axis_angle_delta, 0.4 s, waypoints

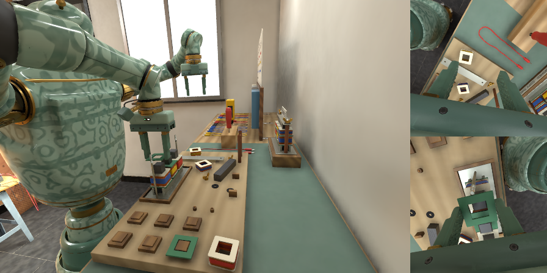R 402 -92 148, 0 0 -100, -100 -1 0, 49. L 420 291 286, 1 0 -100, 93 37 0, 60. Base. Camera 665 -562 348, -24 93 -29, 97 23 -7

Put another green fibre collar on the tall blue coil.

right position: 0.0 0.0 -0.4; rotation: 0.05 0.96 -0.28 0.1; gripper: 4.6
left position: 0.0 0.1 -0.1; rotation: -0.16 -0.17 -0.97 0.2
base: 0.0 0.0 0.0
